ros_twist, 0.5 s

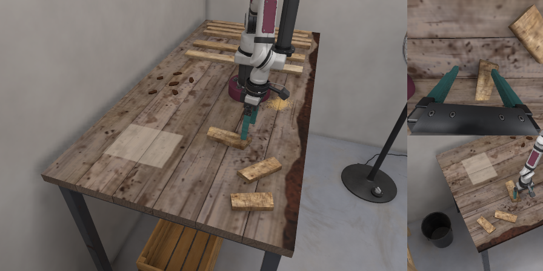R 291 59 44, -1 -6 -100, 99 -10 0, 80. Camera 1047 169 624, -73 -26 -63, -33 94 0

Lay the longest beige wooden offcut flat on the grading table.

twist: {linear: {x: 0.038, y: -0.081, z: -0.002}, angular: {x: 0.10, y: -0.01, z: -0.02}}
gripper: {position: 0.080}
